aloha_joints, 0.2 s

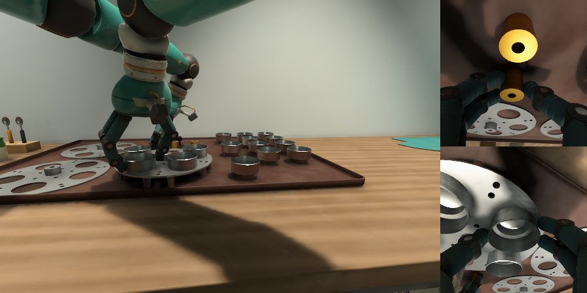R joints 128 -5 -81 55 -89 64 112, 424 336 50, 13 33 -93, -91 41 1, 52, tips 0 -35 146, 12 34 147, -12 34 147. L joints 111 62 -95 47 -89 95 -136, 599 478 29, -25 34 -91, -81 -58 1, 19, tips 0 19 146, 12 -18 147, -12 -18 147. Torso joints 375. Base. Head 27 13. Camera 177 43 150, 87 45 -22, 46 -89 0
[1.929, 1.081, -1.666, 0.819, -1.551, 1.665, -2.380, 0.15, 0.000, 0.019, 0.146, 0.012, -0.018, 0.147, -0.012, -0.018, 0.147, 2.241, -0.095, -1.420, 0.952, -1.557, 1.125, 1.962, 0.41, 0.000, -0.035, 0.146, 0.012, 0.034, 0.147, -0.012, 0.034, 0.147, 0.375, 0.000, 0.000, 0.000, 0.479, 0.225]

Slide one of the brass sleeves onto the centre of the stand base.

[1.929, 1.081, -1.666, 0.819, -1.551, 1.666, -2.381, 0.02, 0.000, 0.008, 0.141, 0.012, -0.011, 0.144, -0.012, -0.010, 0.143, 2.241, -0.094, -1.420, 0.952, -1.556, 1.125, 1.961, 0.46, 0.000, -0.039, 0.146, 0.012, 0.038, 0.147, -0.012, 0.038, 0.147, 0.375, 0.000, 0.000, 0.000, 0.478, 0.223]
